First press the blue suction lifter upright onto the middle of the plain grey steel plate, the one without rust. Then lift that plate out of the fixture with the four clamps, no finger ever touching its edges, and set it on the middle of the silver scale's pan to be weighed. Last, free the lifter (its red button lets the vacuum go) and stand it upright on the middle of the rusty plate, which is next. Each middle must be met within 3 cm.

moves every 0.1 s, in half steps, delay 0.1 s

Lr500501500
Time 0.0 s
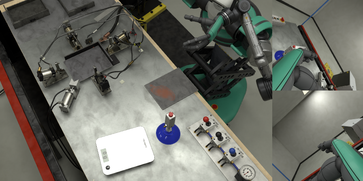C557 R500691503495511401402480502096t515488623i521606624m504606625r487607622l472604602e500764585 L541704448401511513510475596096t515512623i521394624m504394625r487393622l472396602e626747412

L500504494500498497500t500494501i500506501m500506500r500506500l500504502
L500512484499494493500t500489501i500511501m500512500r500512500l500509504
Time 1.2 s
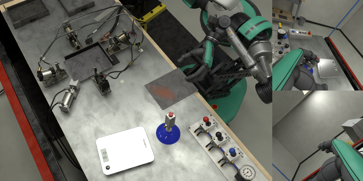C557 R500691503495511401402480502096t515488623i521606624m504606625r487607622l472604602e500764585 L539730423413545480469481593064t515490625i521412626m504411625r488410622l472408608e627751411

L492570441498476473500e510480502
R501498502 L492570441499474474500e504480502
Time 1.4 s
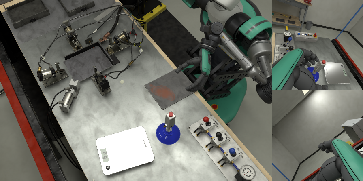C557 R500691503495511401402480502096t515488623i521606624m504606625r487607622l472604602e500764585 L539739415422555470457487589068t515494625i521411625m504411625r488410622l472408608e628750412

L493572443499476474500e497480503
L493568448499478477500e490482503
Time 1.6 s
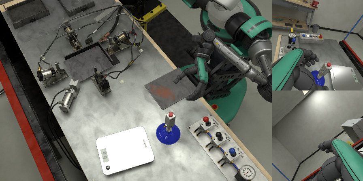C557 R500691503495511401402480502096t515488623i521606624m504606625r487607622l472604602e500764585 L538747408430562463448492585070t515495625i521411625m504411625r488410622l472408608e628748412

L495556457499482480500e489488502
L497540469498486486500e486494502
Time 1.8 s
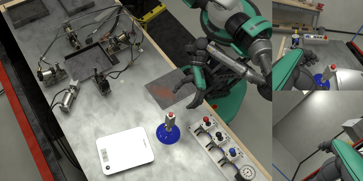C557 R500691503495511401402480502096t515488623i521606624m504606625r487607622l472604602e500764585 L538752404436565459443495582070t515495625i521411625m504411625r488410622l472408608e628746412

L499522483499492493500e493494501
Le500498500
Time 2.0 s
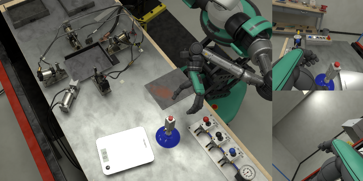C557 R500691503495511401402480502096t515488623i521606624m504606625r487607622l472604602e500764585 L538758400443569455437500578070t515495625i521411625m504411625r488410622l472408608e626745412

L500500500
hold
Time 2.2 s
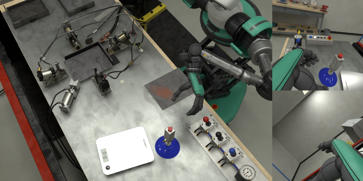C557 R500691503495511401402480502096t515488623i521606624m504606625r487607622l472604602e500764585 L538758399444569455437500578070t515495625i521411625m504411625r488410622l472408608e626745412

hold
L498498491500498500500
L496498477500496500500
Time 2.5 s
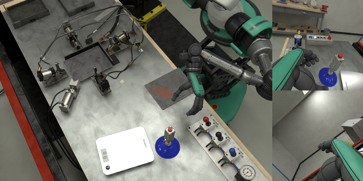C557 R500691503495511401402480502096t515488623i521606624m504606625r487607622l472604602e500764585 L538758399444569455437500578070t515495625i521411625m504411625r488410622l472408608e626745412

L493500458500494500500
L492500441500490500500
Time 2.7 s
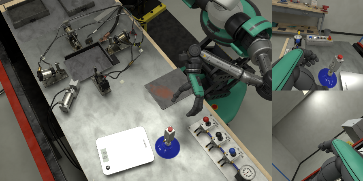C557 R500691503495511401402480502096t515488623i521606624m504606625r487607622l472604602e500764585 L538758398444569454436500577070t515496625i521411625m504411625r488410622l472408608e626745412

L492500441500490500500
L492500454500492500500
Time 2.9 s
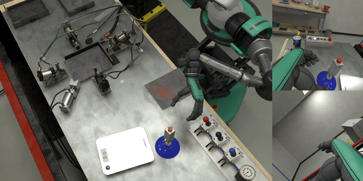C557 R500691503495511401402480502096t515488623i521606624m504606625r487607622l472604602e500764585 L537758391446569452434500575070t515496625i521411625m504411625r488410622l472408608e625745412

L495498473
hold
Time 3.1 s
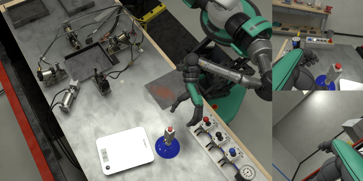C557 R500691503495511401402480502096t515488623i521606624m504606625r487607622l472604602e500764585 L536758386448570451431500573070t515496625i521411625m504411625r488410622l472408608e624746412

hold
L501500502500498500500
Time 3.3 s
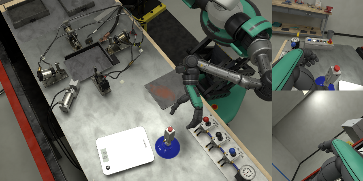C557 R500691503495511401402480502096t515488623i521606624m504606625r487607622l472604602e500764585 L536758384448570451431500572070t515496625i521411625m504411625r488410622l472408608e624746412

hold
Li500502500m500501500
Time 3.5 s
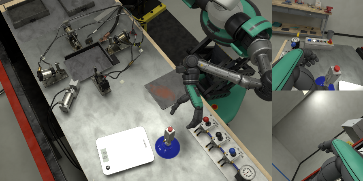C557 R500690503495511401402480502096t515488623i521606624m504606625r487607622l472604602e500764585 L536758385448570450431500572070t515496625i521411625m504411625r488410622l472408608e624746412

L497508497498500501500t500494500i500507500m500506500r500506500l500506501
L495522494497502503500t500489500i500512500m500512500r500512500l500511501
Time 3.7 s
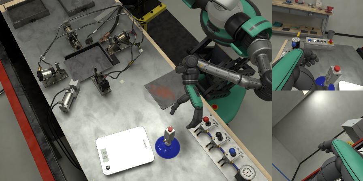C557 R500691503495511401402480502096t515488623i521606624m504606625r487607622l472604602e500764585 L536758385448570450430500572070t515496625i521411625m504411625r488410622l472408608e624746412

L488544486495502507500t500489500i500507500m500511500r500512500l500511500
L483564480492502509500t500497500i500505500m500505500r500505500l500503500
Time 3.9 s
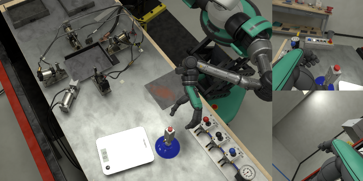C557 R500691503495511401402480502096t515488623i521606624m504606625r487607622l472604602e500764585 L535760384448569450431500572059t515491625i521417625m504417625r488416622l473415610e624746412

L481576474492500509500t500497500i500503500m500503500r500503500l500502500e500522497
L478578474491500508500t500501500i500501500m500501500r500501500e500520497
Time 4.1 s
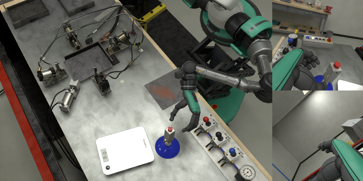C557 R500691503495511401402480502096t515488623i521606624m504606625r487607622l472604602e500764585 L533766382445566448431500573049t515485625i521421625m504422625r488422622l473420609e625749412

L475568474492502506500t500493499i500503500m500503499
L475558474495502504500t500498500i500501500m500501500
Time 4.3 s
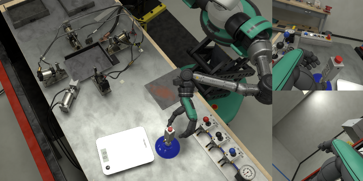C557 R500690503495511401402480502096t515488623i521606624m504606625r487607622l472604602e500764585 L531774379443562446431500573047t515485625i521423625m504423625r488423622l473420609e624751412

L478540477498500504500t500495499i500503500m500501500
L482530482t500501500i500500501m500499500
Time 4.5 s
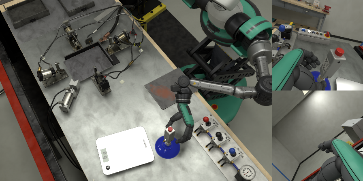C557 R500691503495511401402480502096t515488623i521606624m504606625r487607622l472604602e500764585 L528781376442561446432500573043t515482624i521424625m504425625r488423622l473421609e623753411

L488518489i500499500m500499500
Li500499500
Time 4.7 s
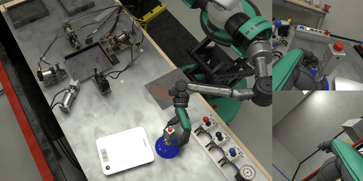C557 R500691503495511401402480502096t515488623i521606624m504606625r487607622l472604602e500764585 L526784374441560445432500573041t515481624i521425625m504424625r488423622l473421609e621755411

hold
L500498500
